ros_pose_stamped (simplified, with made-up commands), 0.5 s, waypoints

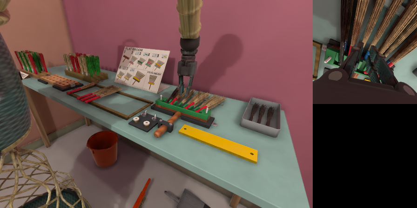R 768 -320 88, 1 -1 -100, 33 -94 1, 19. Base. Camera 175 -690 355, 65 62 -45, 70 -72 2
pose: {position: {x: 0.7677, y: -0.3204, z: 0.0882}, orientation: {x: 0.986, y: 0.169, z: 0.002, w: 0.005}}
gripper: {position: 0.0187}
base: {forward: 0.0000, left: 0.0000, turn_left: 0.000}

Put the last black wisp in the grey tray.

pose: {position: {x: 0.7405, y: -0.2569, z: 0.0773}, orientation: {x: 0.981, y: 0.196, z: -0.002, w: 0.000}}
